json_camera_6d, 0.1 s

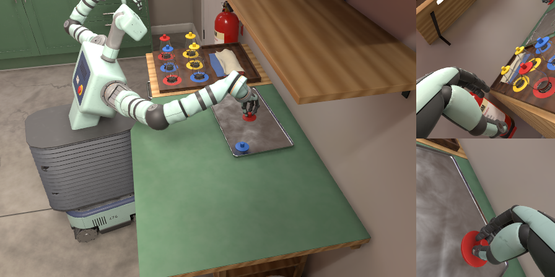R 157 -98 1385, 1 76 65, 77 -42 48, 8, tips 13 29 104, 18 47 105, 3 51 105. L -391 -683 1902, 42 75 52, -88 19 43, 52, tips 13 -7 105, 18 -71 106, 4 -72 106. Base. Camera 943, 0 -76 -65
{"right": {"position": [0.157, -0.098, 1.385], "rotation": [-0.639, -0.495, 0.589, 0.769, -0.417, 0.485], "gripper": 0.008, "thumb": [0.013, 0.029, 0.104], "index": [0.018, 0.047, 0.105], "middle": [0.003, 0.051, 0.105]}, "left": {"position": [-0.391, -0.683, 1.902], "rotation": [-0.218, 0.638, -0.738, -0.883, 0.193, 0.428], "gripper": 0.052, "thumb": [0.013, -0.007, 0.105], "index": [0.018, -0.071, 0.106], "middle": [0.004, -0.072, 0.106]}, "base": [0.000, 0.000, 0.000]}

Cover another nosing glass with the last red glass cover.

{"right": {"position": [0.130, -0.130, 1.404], "rotation": [-0.682, -0.476, 0.555, 0.731, -0.448, 0.514], "gripper": 0.000, "thumb": [0.014, 0.038, 0.101], "index": [0.017, 0.042, 0.103], "middle": [0.004, 0.048, 0.104]}, "left": {"position": [-0.390, -0.683, 1.902], "rotation": [-0.218, 0.637, -0.739, -0.883, 0.194, 0.428], "gripper": 0.052, "thumb": [0.013, -0.007, 0.105], "index": [0.018, -0.072, 0.106], "middle": [0.004, -0.072, 0.106]}, "base": [0.000, 0.000, 0.000]}
